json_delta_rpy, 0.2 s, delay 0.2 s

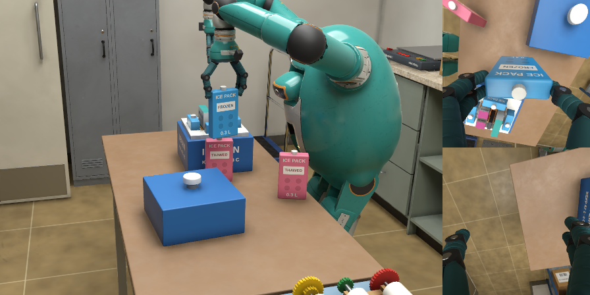R 371 -399 1097, 0 0 -100, 0 100 0, 126, tips 0 -75 146, 12 74 147, -12 74 147. L 397 232 1115, 0 1 -100, 93 36 0, 79, tips 0 51 145, 12 -45 147, -12 -45 147. Base. Camera 597 1744 1504, -12 -93 -34, -99 12 1

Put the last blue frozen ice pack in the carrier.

{"left": {"position": {"x": 1.9, "y": -47.2, "z": 8.7}, "rotation": {"roll": -0.3, "pitch": -0.2, "yaw": -2.2}, "grip": 0.51}}
